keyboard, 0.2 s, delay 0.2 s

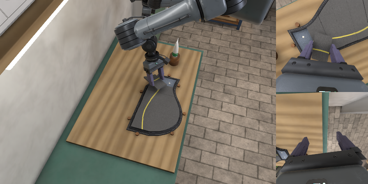R 70 976 1305, -5 100 -1, 13 2 99, 94. L 124 1035 918, 22 93 -28, -78 0 -63, 57. Base. Camera 1111, 2 78 63, 100 -3 0

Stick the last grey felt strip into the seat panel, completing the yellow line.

L> d21 f3 w14 q12 x10
